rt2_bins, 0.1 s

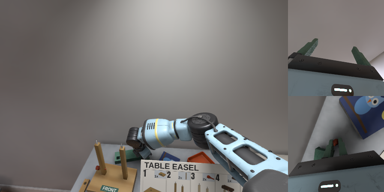R 534 -238 22, 7 -34 -94, -98 -20 0, 16. L 700 308 776, 99 -16 -2, 14 93 -33, 110. Base. Camera 118 -37 656, 81 -36 -46, -41 -91 0

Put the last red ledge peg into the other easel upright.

0 128 130 142 129 128 133 255 128 128 128 128 128 128 0 128 128 128
